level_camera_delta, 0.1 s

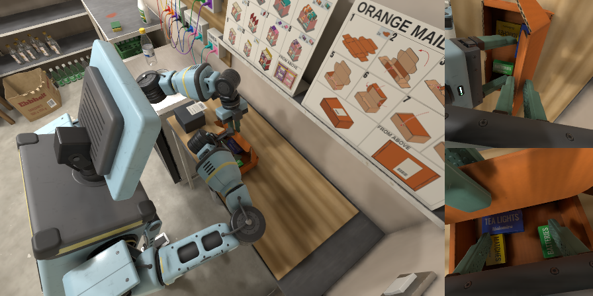R 31 757 505, 54 76 36, 58 -3 -81, 88. L 43 667 537, 14 97 -19, 84 -2 54, 15. Base. Camera 1713, -1 83 56, 100 1 0

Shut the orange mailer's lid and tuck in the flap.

R493471476500500500479 L503500502499500501509 B500500500
